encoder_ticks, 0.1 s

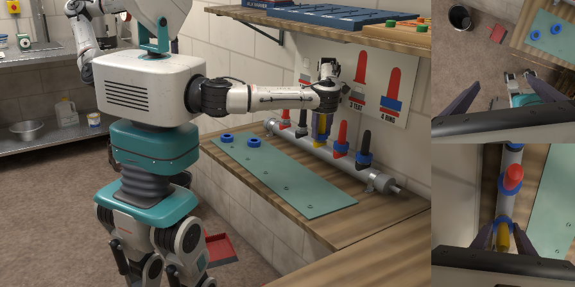R joints 86 55 -82 76 86 -94 139, 529 -400 103, 0 0 -100, -88 47 0, 52. L joints 145 47 -108 115 -48 97 -116, 328 196 325, 0 0 -100, 0 -100 0, 128. Torso joints 391. Base. Camera -879 -827 718, 76 49 -42, 54 -84 -1
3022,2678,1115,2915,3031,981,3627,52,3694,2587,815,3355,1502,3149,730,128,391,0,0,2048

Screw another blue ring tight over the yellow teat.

3021,2678,1116,2914,3031,983,3888,64,3693,2587,814,3355,1501,3148,729,128,391,0,0,2048
